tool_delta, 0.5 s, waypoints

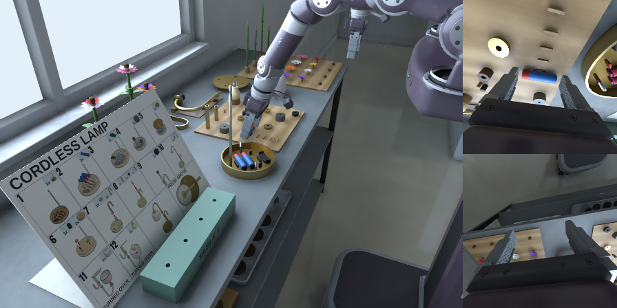R 458 433 1365, 0 100 0, -42 0 -91, 94. L 60 588 1052, -24 97 10, -41 0 -91, 79. Base. Camera 1421, 0 55 84, 100 0 0

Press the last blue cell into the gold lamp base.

R500500500500500500500 L500500499500499501480
